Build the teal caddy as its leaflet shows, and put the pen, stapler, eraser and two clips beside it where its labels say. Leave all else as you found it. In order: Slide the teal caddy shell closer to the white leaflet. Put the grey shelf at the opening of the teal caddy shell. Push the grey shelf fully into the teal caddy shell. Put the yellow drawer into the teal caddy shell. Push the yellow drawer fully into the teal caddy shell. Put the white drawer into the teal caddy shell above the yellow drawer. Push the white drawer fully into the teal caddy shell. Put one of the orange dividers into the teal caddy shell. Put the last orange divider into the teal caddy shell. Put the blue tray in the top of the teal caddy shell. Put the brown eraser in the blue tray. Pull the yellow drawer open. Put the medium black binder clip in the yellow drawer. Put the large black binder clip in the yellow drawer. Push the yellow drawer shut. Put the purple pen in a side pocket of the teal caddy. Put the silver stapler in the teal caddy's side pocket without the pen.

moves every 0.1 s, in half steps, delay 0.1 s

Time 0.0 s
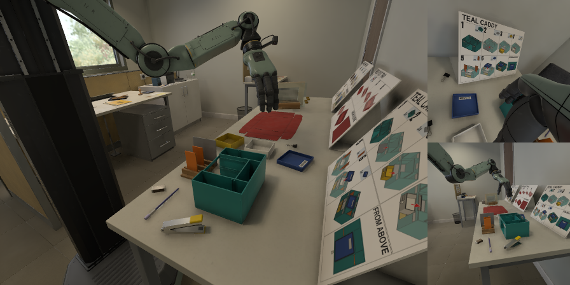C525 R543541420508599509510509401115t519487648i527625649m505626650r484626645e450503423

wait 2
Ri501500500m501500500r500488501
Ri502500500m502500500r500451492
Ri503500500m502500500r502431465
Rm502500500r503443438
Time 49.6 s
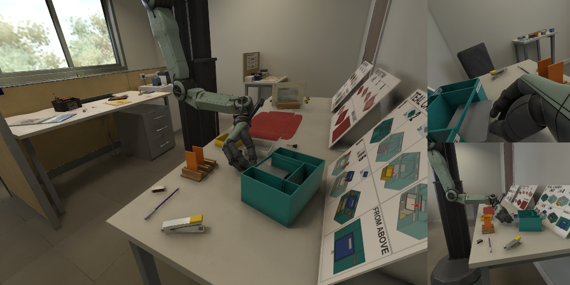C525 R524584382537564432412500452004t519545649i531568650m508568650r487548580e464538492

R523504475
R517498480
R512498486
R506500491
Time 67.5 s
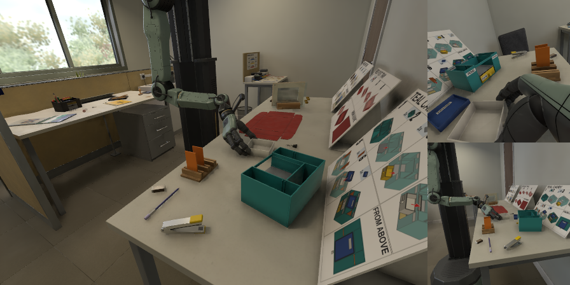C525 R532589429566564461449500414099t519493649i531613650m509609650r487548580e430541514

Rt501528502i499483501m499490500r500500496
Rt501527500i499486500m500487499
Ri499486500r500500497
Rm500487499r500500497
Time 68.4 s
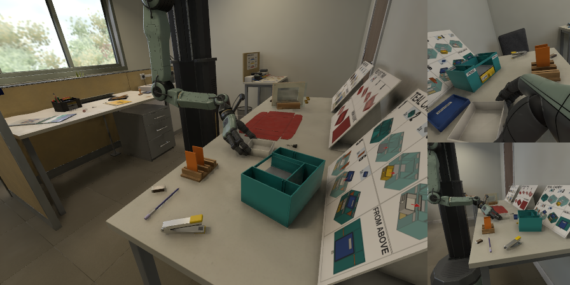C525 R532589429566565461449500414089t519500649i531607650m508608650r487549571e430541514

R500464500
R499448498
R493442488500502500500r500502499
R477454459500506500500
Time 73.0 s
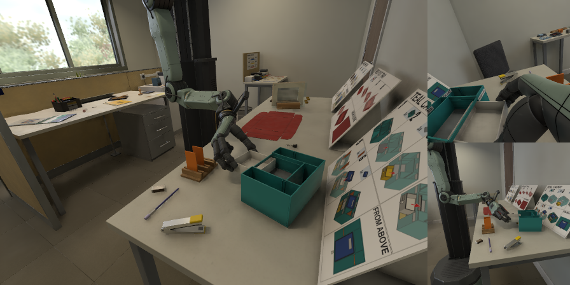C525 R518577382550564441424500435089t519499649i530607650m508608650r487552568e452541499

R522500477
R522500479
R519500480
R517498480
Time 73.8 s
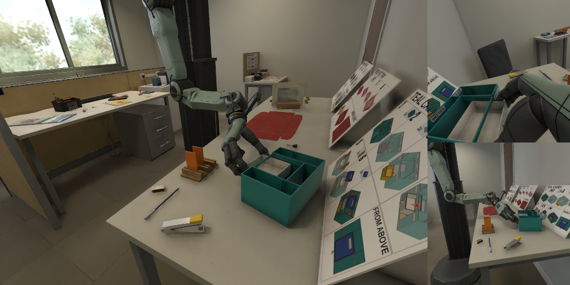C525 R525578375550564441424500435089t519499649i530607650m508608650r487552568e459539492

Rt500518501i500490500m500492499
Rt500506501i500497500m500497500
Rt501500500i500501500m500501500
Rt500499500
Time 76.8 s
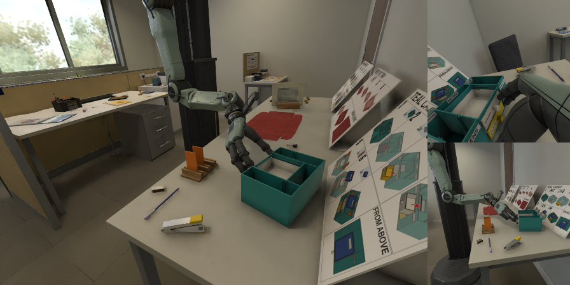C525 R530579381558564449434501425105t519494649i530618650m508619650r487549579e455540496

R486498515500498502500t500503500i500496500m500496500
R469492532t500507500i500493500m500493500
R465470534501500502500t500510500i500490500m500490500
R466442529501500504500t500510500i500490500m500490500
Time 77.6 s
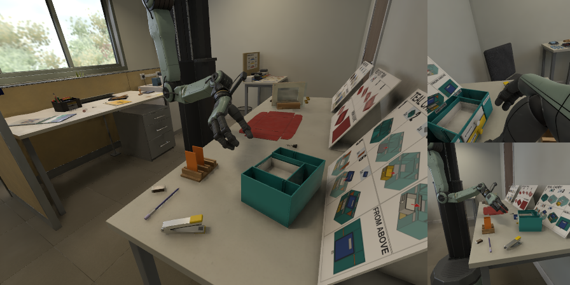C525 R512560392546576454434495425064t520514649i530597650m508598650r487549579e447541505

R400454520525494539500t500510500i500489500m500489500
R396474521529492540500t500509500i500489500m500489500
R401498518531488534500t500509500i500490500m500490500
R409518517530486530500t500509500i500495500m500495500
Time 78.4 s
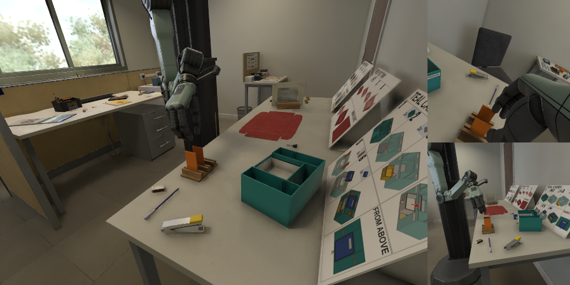C525 R474561401514599491450499414026t520533649i530578649m508579649r487549579e444541505

R483512504507498506500t500501500
Rt500499500m500501500
hold
hold
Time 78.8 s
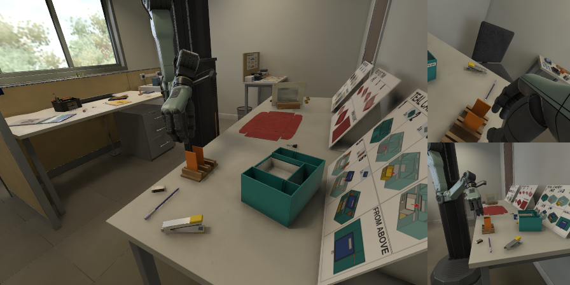C525 R472562402512599494450500413028t519532649i531580650m508580649r487549579e444541505

R520506486
R539512475500504500500
R542520473
R532528479500504500500
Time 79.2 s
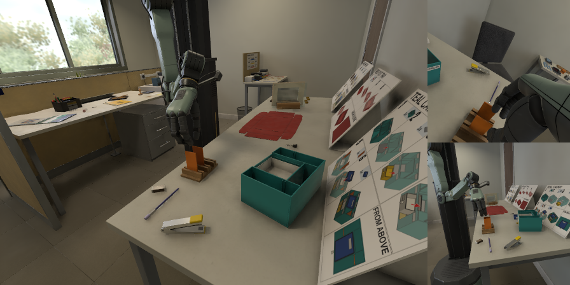C525 R479565397512599493449500414028t519532649i531580650m508580649r487549579e447541500

R517530490
R502528499
R498518501
Rm500501501
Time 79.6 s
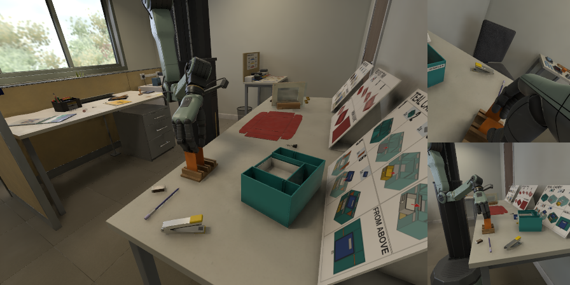C525 R481569396511599492448499415028t519532649i531580650m508579649r487549579e448541500

hold
hold
R500512502t500503500i499496500m500499501
Rt500505500i500495500m500497501
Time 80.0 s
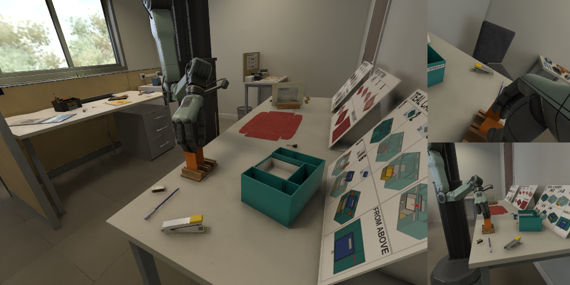C525 R481569396511599491447498415027t520533648i531579650m508579649r487549579e448541500

Ri500495500m500497501
Rt500504500i500495500m500496501
Rt500504500i500495500m500497501
Ri500494500m500496501
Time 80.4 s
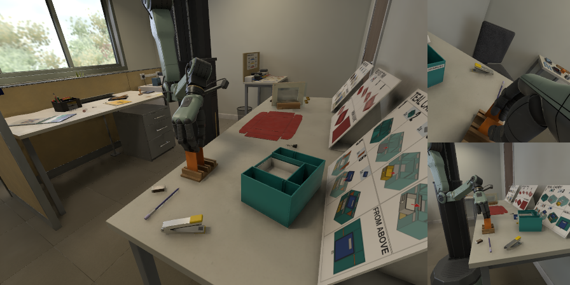C525 R481569396511599491447498415015t520538648i531572650m508573649r487549579e448541500

Rt500504500i500494500m500496500
R501512502t500504500i500494500m500496500
Rt500504500i500494500m500495500
R501512502t500504500m500496500
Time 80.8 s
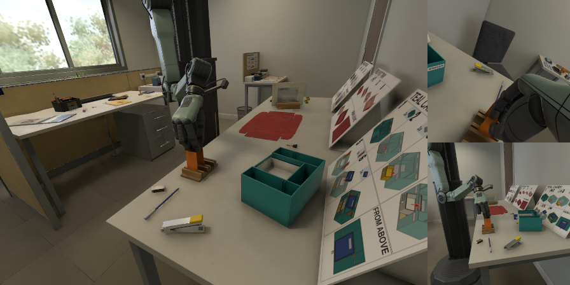C525 R481571396511599493448500415003t520544649i531564651m509567650r487549579e447541500

Rt500504500i500497499m500495500
Rt499500500m500498500
Rt500505498i499495498m499499499r500500499
Rt501511496i498493498m499497498r500500497
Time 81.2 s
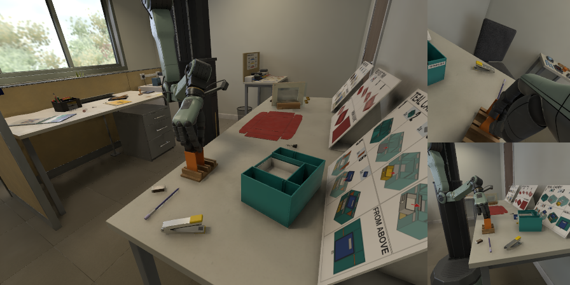C525 R481571396512599493448500415000t520545648i532563650m508564649r487549579e447541500

Rt502515495i497492497m499495497r500500496
Ri497491497
Rr500500497
Rr500500497
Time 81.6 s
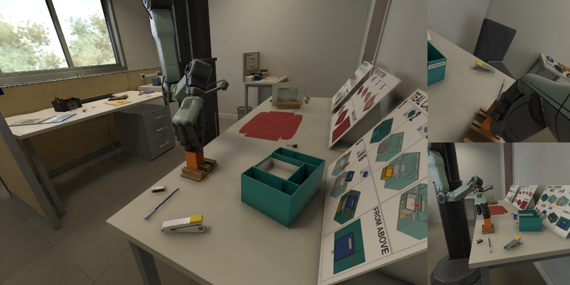C525 R481571396512599493447500415000t519546648i531563650m508564649r487549575e447541500

Rr500500497
Rr500501497
hold
R498492500r500501497
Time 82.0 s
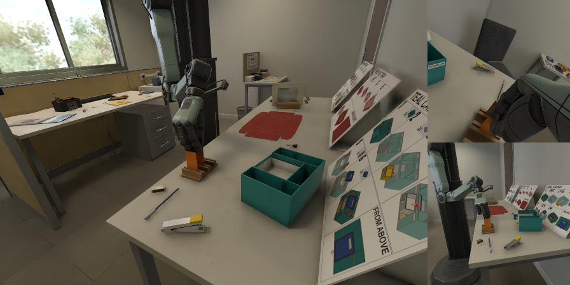C525 R481571396512599493447500415000t519546648i531562650m508564649r487549571e447541500

R498476500
R500460500r500501498
R500450500
R502440500r500502499
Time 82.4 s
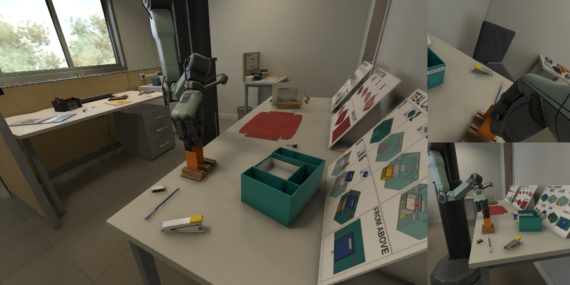C525 R481563396512599493448500415000t519546648i530562650m508564649r487551568e449541498

R502428500
R520424495501490502500
R551430484501474504500
R582450475501460504500
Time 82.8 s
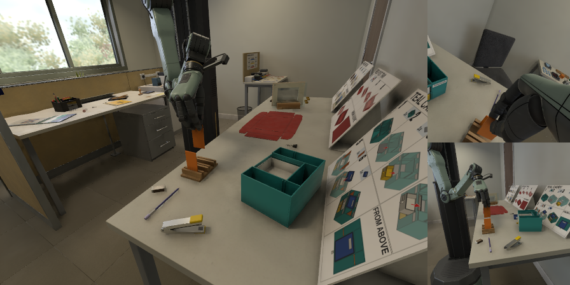C525 R488546394511599494459499409000t519546648i530562650m508564649r487552568e454539490

R602472472499450504500
R609484469499444506500
R611488470499444506500
R611488470499444504500
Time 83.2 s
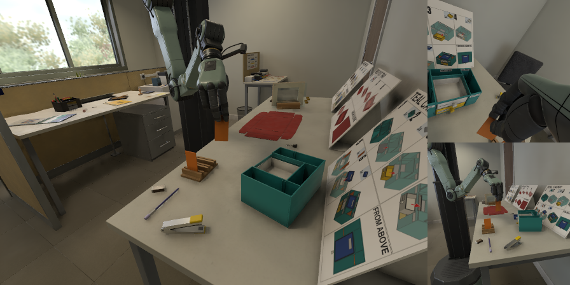C525 R512542388507600498499498400000t519546648i530562650m508564649r487552568e463535479

R611490470497444503500
R611490470497444503500
R611488470499444504500
R606488471497448503500
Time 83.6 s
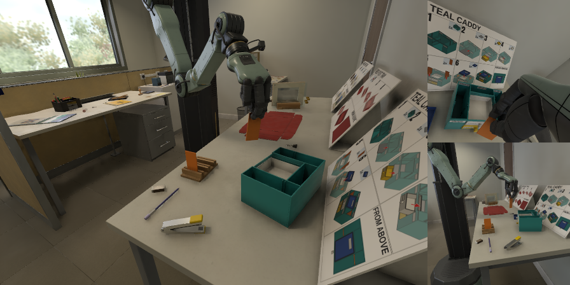C525 R533540382503600500536499407000t519546648i530562650m508564649r487552568e473528468

R599490475498452501500
R586498478498458501500
R566508482498466500500
R542522490500478500500
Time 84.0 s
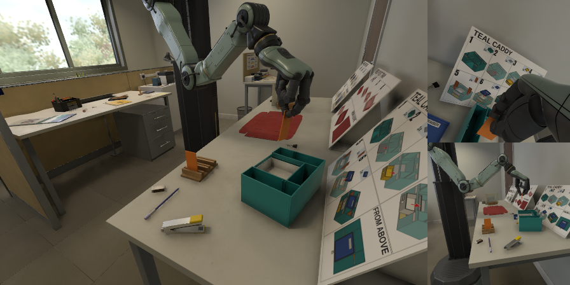C525 R553540377500600499565500424000t519546648i530562650m508564649r487552568e481520459

R517532496
R504528499499498498500
R500514500
hold
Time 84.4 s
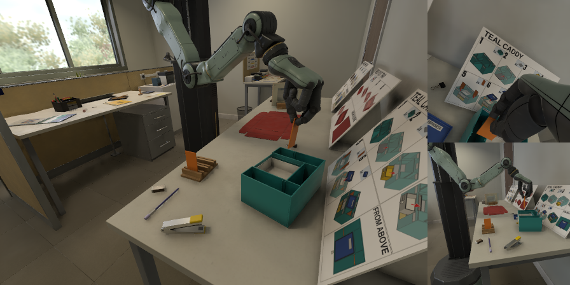C525 R554545376500600499566499425000t519546648i530562650m508564649r487552568e481520459

hold
R497508503500504494500
R497516505498506491500
R497518503500504494500
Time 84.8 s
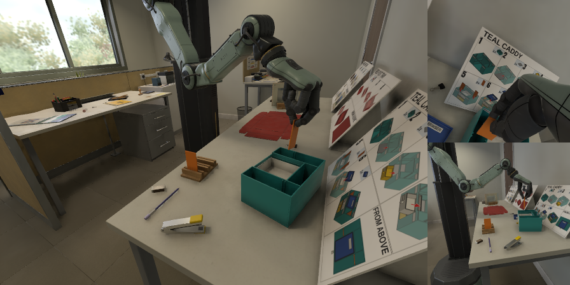C525 R554547377504600498564496424000t519546648i530562650m508564649r487552568e480522461

R500514502
R500510500
hold
hold
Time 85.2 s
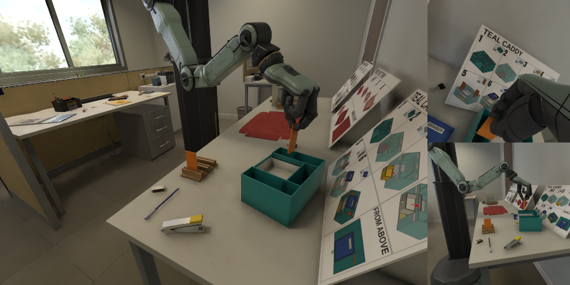C525 R554549377505600499564496423000t519546648i530562650m508564649r487552568e479523462

hold
hold
hold
R500502500498502500500
R498506500
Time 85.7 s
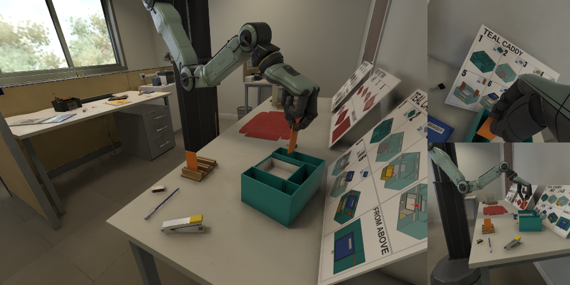C525 R554549377505600498563495423000t519546648i530562650m508564649r487552568e479523462

R498508500
R500508500
hold
hold
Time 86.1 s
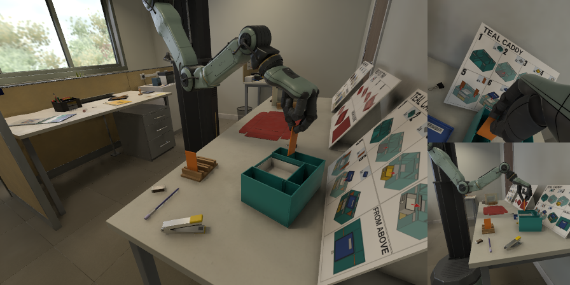C525 R554550377505600498563495423000t519546648i530562650m508564649r487552568e478523463

R501500502
hold
R501500502
R501500502502500499500
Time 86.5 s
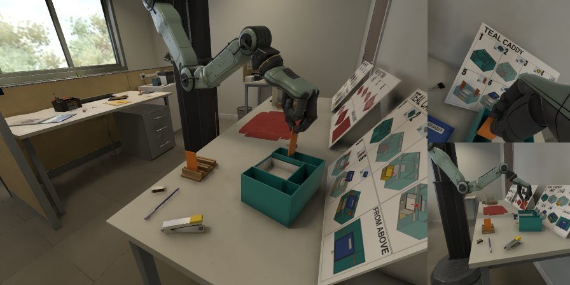C525 R554551377505600498563495423000t519546648i530562650m508564649r487552568e478524463

R500504500503500497500
R497506497503500497500
R497508497503500497500
R497506497503500497500
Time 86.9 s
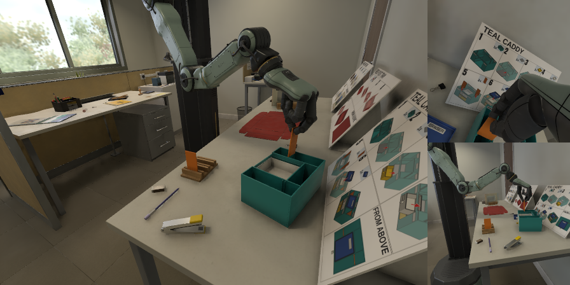C525 R554552377507600500563495423000t519546648i530562650m508564649r487552568e478524462

hold
hold
hold
R496506499503500497500
